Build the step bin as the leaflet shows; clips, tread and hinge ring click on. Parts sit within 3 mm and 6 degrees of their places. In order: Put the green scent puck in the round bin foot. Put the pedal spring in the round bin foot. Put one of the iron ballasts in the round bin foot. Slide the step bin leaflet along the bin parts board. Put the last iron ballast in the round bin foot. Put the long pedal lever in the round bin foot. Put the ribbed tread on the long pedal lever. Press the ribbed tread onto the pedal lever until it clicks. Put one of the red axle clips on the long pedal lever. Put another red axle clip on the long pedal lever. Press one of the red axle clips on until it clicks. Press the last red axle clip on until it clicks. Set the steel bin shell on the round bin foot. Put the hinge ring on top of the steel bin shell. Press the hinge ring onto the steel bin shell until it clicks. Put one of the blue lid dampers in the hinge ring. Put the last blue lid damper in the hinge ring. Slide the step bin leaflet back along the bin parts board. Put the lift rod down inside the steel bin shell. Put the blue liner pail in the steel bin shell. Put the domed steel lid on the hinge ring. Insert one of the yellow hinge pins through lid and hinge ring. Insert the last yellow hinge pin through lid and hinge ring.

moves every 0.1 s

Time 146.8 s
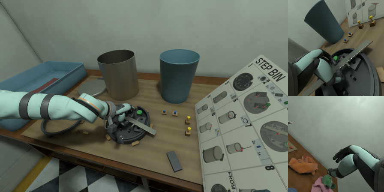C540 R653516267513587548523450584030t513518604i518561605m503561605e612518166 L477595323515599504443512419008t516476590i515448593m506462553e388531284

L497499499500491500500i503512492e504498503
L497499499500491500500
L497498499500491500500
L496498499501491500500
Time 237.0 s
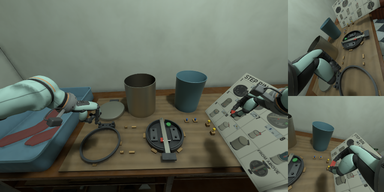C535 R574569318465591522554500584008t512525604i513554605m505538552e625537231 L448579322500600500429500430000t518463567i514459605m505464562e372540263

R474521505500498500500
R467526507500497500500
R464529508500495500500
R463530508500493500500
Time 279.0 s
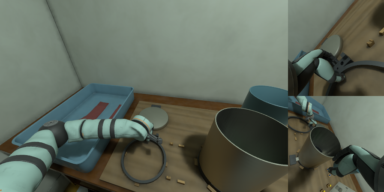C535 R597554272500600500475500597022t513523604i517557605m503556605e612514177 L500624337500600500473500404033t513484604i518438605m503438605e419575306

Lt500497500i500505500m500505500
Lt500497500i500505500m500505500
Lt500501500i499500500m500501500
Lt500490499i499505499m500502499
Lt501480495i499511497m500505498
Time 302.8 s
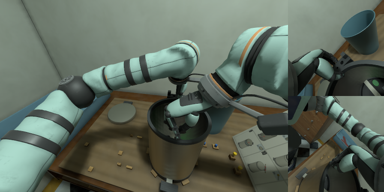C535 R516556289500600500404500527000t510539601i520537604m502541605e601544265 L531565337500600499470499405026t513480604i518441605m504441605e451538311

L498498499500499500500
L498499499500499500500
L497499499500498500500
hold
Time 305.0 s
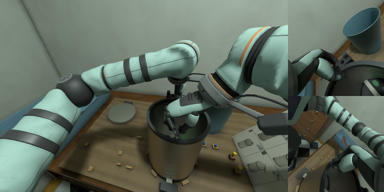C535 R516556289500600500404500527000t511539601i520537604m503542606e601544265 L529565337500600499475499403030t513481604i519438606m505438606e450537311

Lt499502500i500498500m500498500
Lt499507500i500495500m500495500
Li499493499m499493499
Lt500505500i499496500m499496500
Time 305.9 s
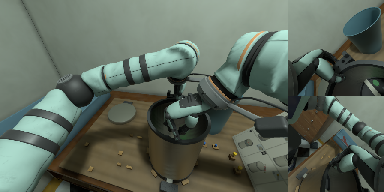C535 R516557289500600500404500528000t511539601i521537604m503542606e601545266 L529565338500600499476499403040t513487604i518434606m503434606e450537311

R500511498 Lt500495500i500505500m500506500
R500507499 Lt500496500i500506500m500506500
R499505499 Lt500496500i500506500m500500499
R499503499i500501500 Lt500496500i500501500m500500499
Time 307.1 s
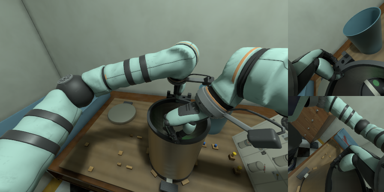C535 R516562289500600500404500528000t510545599i516535603m501542605e601549266 L529565338500600499475499403026t513479604i517440605m503439606e450537311

hold
L499499499500499500500
R501499499500499500500t505514492m503491495 L498499499
R501499499500498500500i500490494 L498498498500499500500
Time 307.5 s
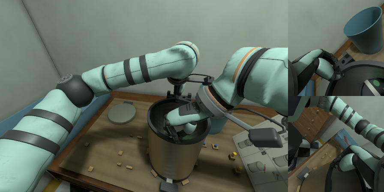C535 R516562289500600500404500527000t510545599i516535603m501543606e601550266 L529565338500600499477499403026t513480604i519441605m504440606e450537311

Rt506514493i499490494 L497498499
R501500499501499500500 L497499499500499500500
R501500499501498500500t505514493i499490494 L497499499500498500500
L497498499500498500500e502505501
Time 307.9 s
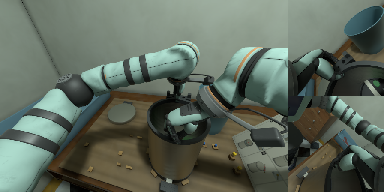C535 R516562289499600501403499524000t511546600i517535602m503543606e601550265 L529565338500600499479499402026t513480604i519441605m504440606e450536311

R500499498500499499500 L496498499500498500500e501504501
R500499498499498499500
Ri499490495 L495499499500499500500
Rm502489494
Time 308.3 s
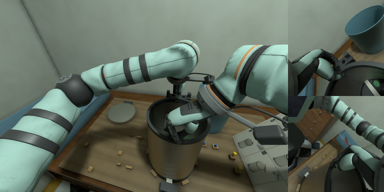C535 R517562289500600500403500523000t511546600i517535603m502544606e601550265 L528565338500600499480499402026t514480604i519441605m505440606e450537311

Ri499490494 L496499499500499500500
R499500499i499489494 L496499499
hold
Rm503491495
R498500499
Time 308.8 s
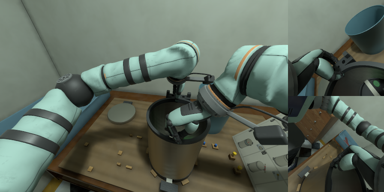C535 R517562289500600500403500523000t510546599i517535603m501542605e601550265 L528565338500600499480499402026t513480604i519441605m505440606e450537311

R498501499
R498502499
R498503499
L496499499
R499503498i499490494 Lt502474491m499511497
R500503498
R500503498i499489494
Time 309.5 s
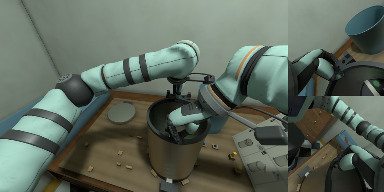C535 R517562289500600500403500523000t511547599i517536603m503543606e602550265 L528564338500600499480499402027t514480604i519441605m504440606e450537311

R501503498
R501503498
hold
hold
R501503498t506520487i498483489m501486492 L496499499500498501500t504466484i497525490m500515494
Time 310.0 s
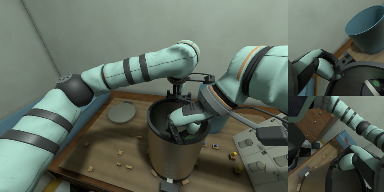C535 R518562289500600500403500523000t511547599i517536603m503543606e602550265 L529564338500600499480499402027t514480604i520441606m504439606e450537311

R501502498t506521485i498481488m501485491 L496499499500496501500t504464483i497526489m500516494
R501502498t506521485 L496498499500495500500t504464483
R501501498 L495498500500495500500
L495498499500495500500
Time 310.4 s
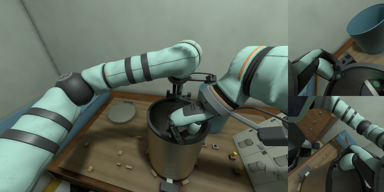C535 R518562289500600500403500523000t511549598i517535603m503543606e602550264 L528564338500600499485499401026t513479604i518442605m505439606e451535310

R500500497 L496498499500495500500
L497498499500495500500
L497498499500495500500
R500500498 L497497499t506463482
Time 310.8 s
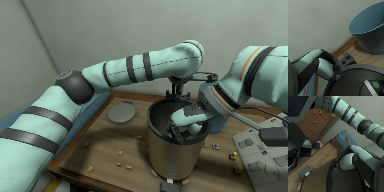C535 R518562288500600500403500523000t511549598i517534602m503543606e603550264 L528564338500600499491499400026t512480604i519442605m505439606e452534310

hold
hold
R500491498t505516489i498486491m501488493 L498498499t504480494i499513497m499509498
R500483498t503499499i500501499m500499497 L499499499501500500500t500499500i500501500m500501500
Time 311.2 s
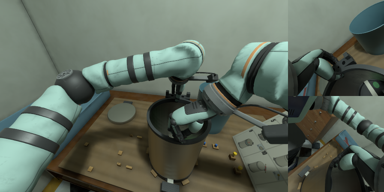C535 R519560288500600500403500523000t511548598i517534602m503543606e603549264 L528564338500600499492499400027t511480604i519442605m504439606e452533310

R499480497t502479505i502518503m500512500 Lt500501500i500499500m500499500
R499482498t501472506i501524504m500516501 Lt500501500i500498500m500498500
R499489499i501522504m501514501 Lt501501500i500498500m500498500
Ri501522505m500510501 Lt501502500i500498500m500498500
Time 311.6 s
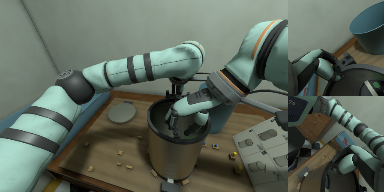C535 R519554288500600500403500523016t512527604i518554605m503557606e602544264 L528564338500600500492500400032t511482605i519439606m505436606e452534310

L500499499t501509499i500492499m500493499
Rm500501500 Lt501507500i499494500m499495499
Ri499501500 Lt501504500i499497500m499498499
R499499499 Li499500500m499501500
hold
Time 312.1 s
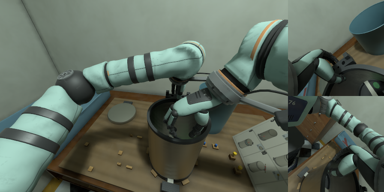C535 R519555288500600500403500523026t512520605i517559605m503559606e602544264 L528565338500600500492500400043t512488604i518434605m504432605e452534310

Lm500501500
L499497499t500497500i500503500m500503500
L499489499t500495500i500505500m500505500
L499480499t500495500m500505500
L499478498t500496500i500505500m500505500
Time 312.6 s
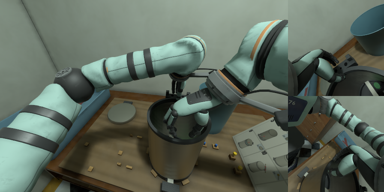C535 R519555288500600500403500523026t512520605i517559605m503559606e602544264 L528560338500600500492500400035t513485604i518438605m504437605e453531309

L499482498t500496500i500504500m500505500
L499489499t500499500i500501500m500501500
Lt501490498i500506499m500504499
Lt500499500i500501500m500501500
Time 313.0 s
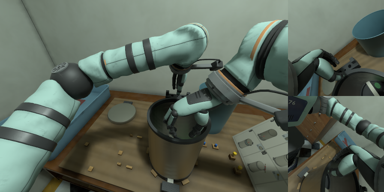C535 R519555288500600500403500523026t512520605i517559605m503559606e602544264 L528556338500600500492500400027t513481604i518441605m504440605e453528309

Lt500492499i500505499m500504499
Lt499502501i500498501m500500501
Re505489494 L500498498m500499500
Re509473487
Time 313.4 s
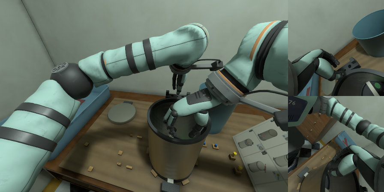C535 R519555288500600500403500523026t512520605i517559605m503559606e603542263 L528556338500600500492500400021t513477604i518443605m504443605e453528308

Re509467484 Lt500502500i500499500
Re507469484
Re504468484 Le501501500
Re500471486
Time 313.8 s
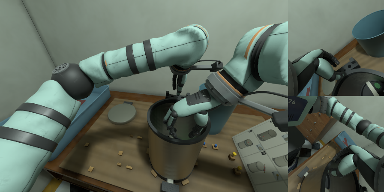C535 R519555289500600500403500523026t512520605i517559605m503559606e606527256 L529556338500600500492500400026t512480604i518442605m504441605e453529309

hold
hold
hold
hold
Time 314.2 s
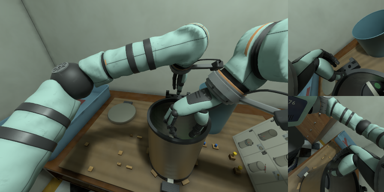C535 R519555288500600500403500523026t512520605i517559605m503559606e606523254 L529556338500600500492500400026t512480604i518442605m504441605e453528308

L498497498500501500500
L496492497501507501500
L494487495502513501500
L490489491502516501500
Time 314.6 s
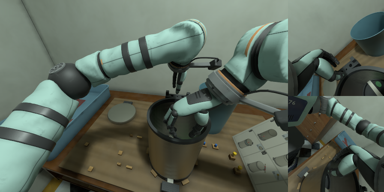C535 R519555288500600500403500523026t512520605i517559605m503559606e606523254 L527553337499600501482501402026t512480604i518442605m504441605e450529309

L486493487502518502500
L483495485503518502500e477512504
L482496484503518502500e478515504
L482498483502519502500
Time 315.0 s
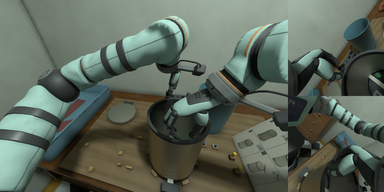C535 R519555288500600500403500523026t512520605i517559605m503559606e606523254 L522552332498600506458504409026t512480604i518442605m504441605e440533311

R501498500501500500500 L482499483502519502500
R510490506505501499500 L482498484502518502500
R521485513508501498500 L481499483502518503500
R533491519509501498500 L482499482502518503500
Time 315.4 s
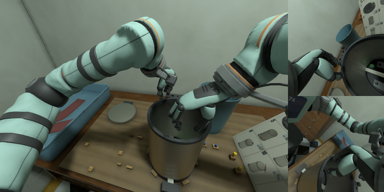C535 R524551292502600506403500524026t512520605i517559605m503559606e608522251 L513551325497599511431506427026t512480604i518442605m504441605e430538311

R541501525510502498500 L482499483502519502500
R543505527510502497500 L482500485502519502500
R539506524509502497500 L482500485502518502500e482517497
R525510515507501498500 L481500485501518502500e485518497
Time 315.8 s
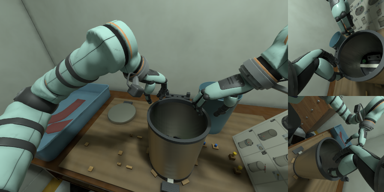C535 R542553304505598520403500526026t512520605i517559605m503559606e615528244 L504552318498599516414507450026t512480604i518442605m504441605e420544309

R510513505506501498500 L481500486501518503500e483514496
R502508501 L481501488502519503500e485515496
R500501499 L483501490502519502500e488516496
L489501494502518502500
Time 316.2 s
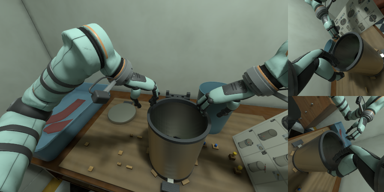C535 R545557306507596525404500527026t512520605i517559605m503559606e618531243 L497552313500598520403505477026t512480604i518442605m504441605e413550307

L495501498502518502500
L502501503502519502500
L508501508502518502500
L510502510502517502500
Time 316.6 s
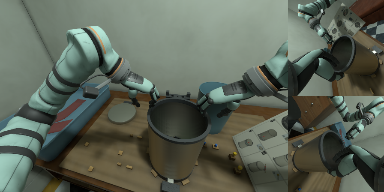C535 R545557306507597525404500527026t512520605i517559605m503559606e618531243 L497553315504597523400503506026t512480604i518442605m504441605e416556308

L509504508503516502500
R499498499 L505507504503513501500e513514503
L501508501502509501500e508514501
hold
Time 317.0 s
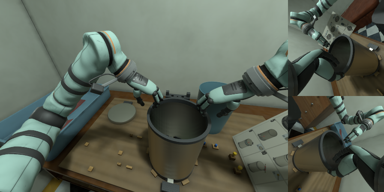C535 R545557306507597525404500527026t512520605i517559605m503559606e617530243 L500556318507597525403500526026t512480604i518442605m504441605e421561309

L499500499500501500500
hold
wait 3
R500498499
hold
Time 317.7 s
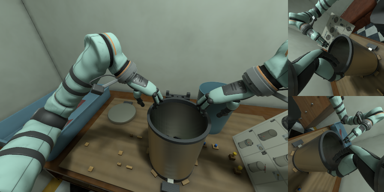C535 R545557306507597525404500527026t512520605i517559605m503559606e617531243 L500557318507597525404500527026t512480604i518442605m504441605e421561309

hold
R500499499
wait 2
R500504498 L500504498
R500510497 L501510498500501501500
R500511498 L501511498
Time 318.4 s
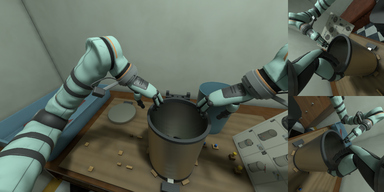C535 R545560305507597525404500527026t512520605i517559605m503559606e618532242 L500559318506597525404499527026t512480604i518442605m504441605e421563309

R499509499 L500510499
R499509499 L500509499
R499508499e500502501 L499508499
R500504499 L499504499
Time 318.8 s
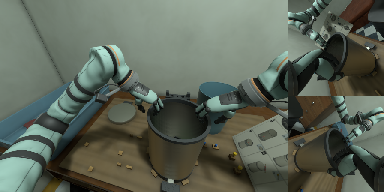C535 R545564305507597525404500527026t512520605i517559605m503559606e618533242 L500564318506597525404499527026t512480604i518442605m504441605e420566308

hold
hold
hold
Rt500506500i500495500m500494500 Lt500495500i500506500m500505500
hold
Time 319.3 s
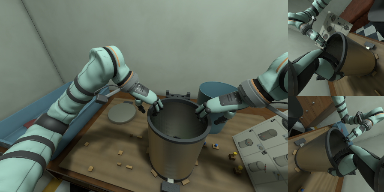C535 R545565305507597525404500527022t512522605i517557606m503556606e619533242 L500564318506597525404499527022t513478604i518444606m504443605e420567308

Ri500494500m500494500 Lt500495500i500506500
Rt500505500i500494500m500494500 Lt500496500i500506500m500505500
Rt500505500i500494500m500494500 Lt500496500i500506500m500505500
Rt500505500i500494500m500494500 Lt500496500i500506500m500505500
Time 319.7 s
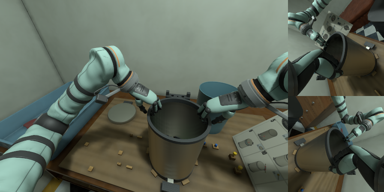C535 R545565305507597525404500527010t513528605i517550606m503550606e619533242 L500564318506597525404499527010t513473604i518451606m504449605e420567308

Rt500505500i500494500m500499499 Lt500496500i500507500m500505500
Rt500505500i500499500 Lt500496500i500502499m500505500
Rt500502500i500498499m500498499 Lt500496500i500501499m500503500
Rt501509496i500490496m500493498 Lt500495499i499508498m500502499
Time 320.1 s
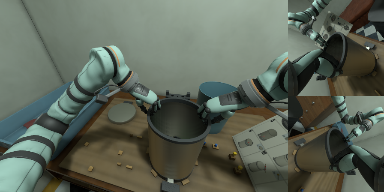C535 R545564305507597525404500527006t513531605i518550606m503550606e619533242 L500564318506597525404499527006t513471605i518452606m504452606e420566308

Rt502518492i499483493m501489496 Lt501485494i499515495m500504497
Rt503525487i499479490m501488494 Lt503477489i498521491m500508495
Lt503475488i498522489m500509495
Rt503524488i499481491m500489495
hold
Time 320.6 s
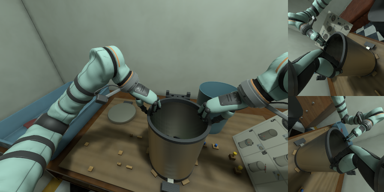C535 R545565305507597525404500527003t513533604i517547606m504548606e619533242 L500564318506597525404499527003t513469604i518454606m503453605e420567308

Li498521490
hold
R500498498
L499497499
R500497498
R500496498 L499496499
R500496498
R500495498 L499495498
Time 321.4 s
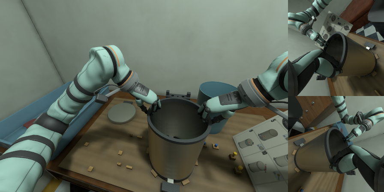C535 R545564305507597525404500527003t514532604i520547606m503548606e618533242 L500564317506597525404499527003t513469604i518454606m503453605e420566308

hold
R500495498501499500500 L499495498501499500500
R500495499501498500500 L499495497501498500500
hold
